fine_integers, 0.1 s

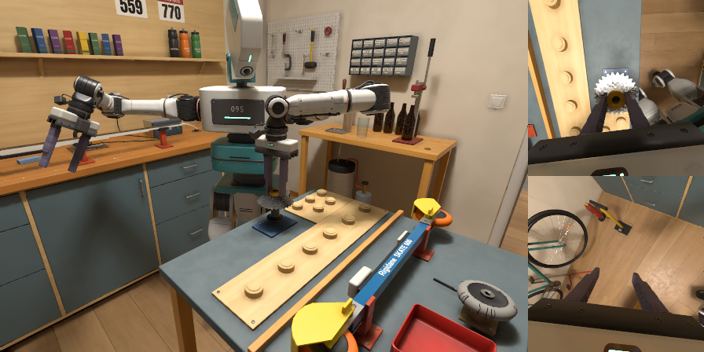R 475 -485 202, 43 -25 -87, -86 16 -48, 77. L 363 176 123, 0 1 -100, -47 -88 0, 41. Base. Camera 1165 279 481, -92 -16 -36, -17 99 0
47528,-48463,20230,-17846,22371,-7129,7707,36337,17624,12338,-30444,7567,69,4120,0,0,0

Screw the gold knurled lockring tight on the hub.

47547,-48474,20199,-17850,22372,-7125,7707,36425,17574,12338,-27772,14741,97,3134,-1,0,0
